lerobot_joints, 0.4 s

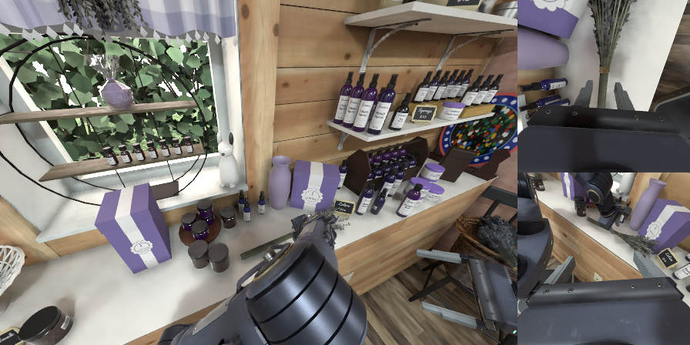R joints 36 8 5 102 43 86 43, 404 -239 220, 18 88 -43, 96 -7 25, 110. L joints -72 54 -57 103 -9 30 171, 527 71 77, 52 27 -81, -54 -63 -56, 40. Torso joints 521. Camera 67 46 647, 77 32 -55, 38 -92 0
{"right_j1.pos": 35.7, "right_j2.pos": 8.3, "right_j3.pos": 5.1, "right_j4.pos": 102.0, "right_j5.pos": 42.8, "right_j6.pos": 86.3, "right_j7.pos": 42.5, "right_grip.pos": 100, "left_j1.pos": -72.2, "left_j2.pos": 54.3, "left_j3.pos": -57.4, "left_j4.pos": 102.6, "left_j5.pos": -8.8, "left_j6.pos": 29.7, "left_j7.pos": 170.6, "left_grip.pos": 36, "t1.pos": 521.4}

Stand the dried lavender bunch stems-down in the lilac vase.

{"right_j1.pos": 35.7, "right_j2.pos": 8.2, "right_j3.pos": 5.1, "right_j4.pos": 102.0, "right_j5.pos": 42.8, "right_j6.pos": 86.4, "right_j7.pos": 42.6, "right_grip.pos": 100, "left_j1.pos": -68.1, "left_j2.pos": 61.5, "left_j3.pos": -59.3, "left_j4.pos": 101.1, "left_j5.pos": 2.4, "left_j6.pos": 24.3, "left_j7.pos": 161.4, "left_grip.pos": 36, "t1.pos": 520.7}
